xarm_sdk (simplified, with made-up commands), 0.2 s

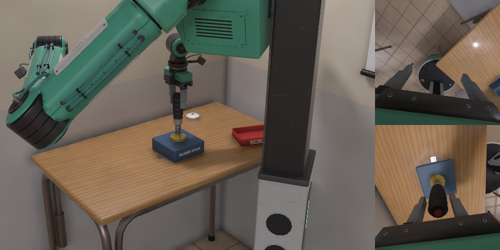R 322 -409 193, 0 0 -100, -81 58 0, 51. L 493 89 293, 0 0 -100, 0 -100 0, 110. Base. Camera -243 1207 869, 28 -87 -41, -95 -31 1
right.set_servo_cartesian([322.0, -408.6, 192.9, 180.0, 0.2, -125.5])
right.set_gripper_position(396)
left.set_servo_cartesian([492.8, 88.7, 293.3, -179.9, 0.1, 0.0])
left.set_gripper_position(850)
base.move(0.0, 0.0, 0.0)

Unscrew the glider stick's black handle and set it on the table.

right.set_servo_cartesian([322.0, -408.2, 192.4, 180.1, 0.0, -152.7])
left.set_servo_cartesian([492.7, 88.6, 293.5, -180.0, 0.1, 0.0])
base.move(0.0, 0.1, 0.0)
